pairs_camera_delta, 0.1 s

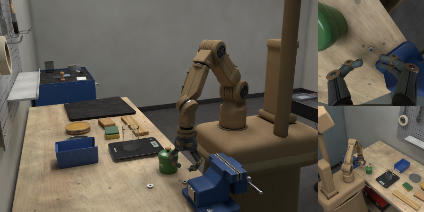R 90 217 1097, 0 96 28, 92 12 -38, 30, tips 0 -23 108, 10 22 109, -10 22 109. Camera 580, -2 -96 -29

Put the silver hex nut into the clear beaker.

position x=+0 y=+9 z=+2 rotation rx=-0.1 ry=+2.2 rz=-0.4 thumb thumb_x=+0 thumb_y=+1 thumb_z=+0 index index_x=+0 index_y=+0 index_z=+0 middle middle_x=+0 middle_y=+0 middle_z=+0
